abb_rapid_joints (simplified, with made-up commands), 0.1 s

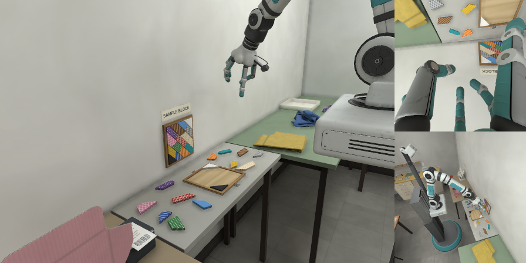R joints 21 6 123 0 18 -47, 573 -194 394, 50 -19 -85, 80 48 36, 43, tips 0 -29 147, 110 -36 132, 17 24 147, -17 24 147, -110 -36 132. Torso joints 684. Base. Camera 48 778 542, 57 -76 -32, -81 -59 -4
MoveAbsJ [20.8,6.2,123.4,0.2,18.1,-47.5], v10, fine, tool0;
g_MoveTo 43.0;
Set_thumb [0.0,-29.5,146.5];
Set_index [110.2,-35.9,131.6];
Set_middle [17.4,23.7,146.7];
Set_ring [-17.4,23.9,146.7];
Set_little [-110.3,-35.9,131.5];
Set_torso [684.4];
Set_base [0.0,0.0,0.0];

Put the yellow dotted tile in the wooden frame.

MoveAbsJ [20.8,5.7,123.0,0.3,19.0,-47.6], v150, fine, tool0;
g_MoveTo 43.6;
Set_thumb [0.0,-29.9,146.3];
Set_index [113.7,-36.9,128.0];
Set_middle [17.7,24.0,146.8];
Set_ring [-17.7,24.1,146.8];
Set_little [-113.7,-36.9,128.0];
Set_torso [662.4];
Set_base [-0.2,0.2,0.0];
